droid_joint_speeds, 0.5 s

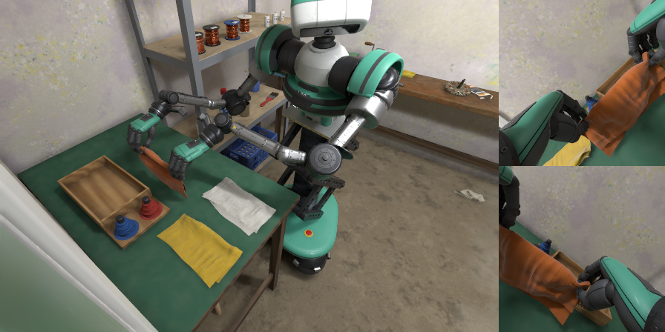R joints 30 26 2 97 39 -57 -14, 648 -301 912, 43 9 -90, 87 22 44, 0, tips 15 43 122, 21 57 125, 4 58 124, -13 55 122, -27 56 109. L joints 66 7 -71 87 -1 -74 68, 612 -102 915, 44 -4 -90, -89 9 -44, 0, tips 16 -44 123, 22 -58 126, 3 -57 125, -13 -52 122, -28 -54 109. Torso joints 226. Base. Camera 824 493 1488, -48 -55 -68, -74 67 -1

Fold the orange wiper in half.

[-0.02, 0.00, -0.05, -0.13, 0.03, 0.04, -0.08, 1.00, 0.000, 0.000, 0.000, 0.000, 0.000, 0.000, 0.000, 0.000, 0.000, 0.000, 0.000, 0.000, 0.000, 0.000, 0.000, -0.06, -0.07, 0.01, -0.10, 0.05, -0.04, 0.00, 1.00, 0.000, 0.000, 0.000, 0.000, 0.000, 0.000, 0.000, 0.000, 0.000, 0.000, 0.000, 0.000, 0.000, 0.000, 0.000, 0.000, 0.000, 0.000, 0.000]
